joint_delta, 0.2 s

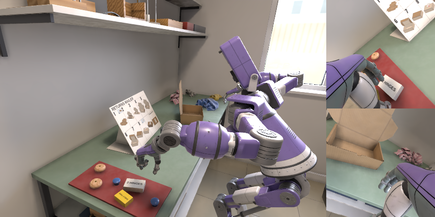R joints 87 124 -56 136 96 -42 16, 351 -390 950, 0 1 -100, 100 8 0, 59, tips 15 10 124, 21 84 125, 4 84 125, -12 84 122. L joints 119 128 -83 99 108 -59 -25, 257 619 933, 1 0 -100, -99 -14 -1, 45, tips 15 -19 124, 23 -80 125, 6 -78 125, -10 -40 65. Torso joints 326. Base. Camera -183 1052 1410, 61 -71 -34, -75 -66 2

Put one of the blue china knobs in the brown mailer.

R500500500500500500500501t500500500m500500500r500500500 L536490475440557445346509t500507500i501498500m500496500r500500501 B500500500
